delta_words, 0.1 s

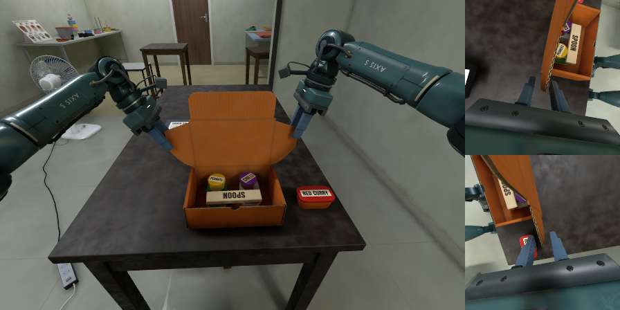R 172 271 494, -24 97 -1, -4 0 100, 30. L -174 300 479, 50 87 2, 5 0 -100, 30. Base. Head -3 36. Camera 469, 0 58 81, 100 0 0

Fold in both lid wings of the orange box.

R up 1 ccw 1 close 30 L right 0 close 30 B500500500
